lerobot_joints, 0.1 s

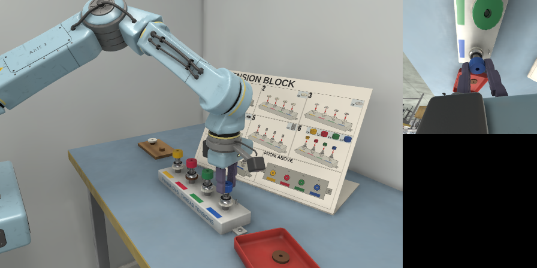R joints 0 59 -59 90 34 76 160, 535 -310 90, 0 0 -100, 96 27 0, 25. Torso joints 519. Camera 161 -805 427, 51 79 -34, 84 -54 0
{"j1.pos": -0.1, "j2.pos": 58.7, "j3.pos": -59.3, "j4.pos": 90.3, "j5.pos": 33.7, "j6.pos": 75.7, "j7.pos": 160.3, "grip.pos": 35, "t1.pos": 518.7}

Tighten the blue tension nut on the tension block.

{"j1.pos": -0.5, "j2.pos": 58.8, "j3.pos": -59.7, "j4.pos": 90.3, "j5.pos": 33.5, "j6.pos": 75.7, "j7.pos": 161.0, "grip.pos": 50, "t1.pos": 518.8}
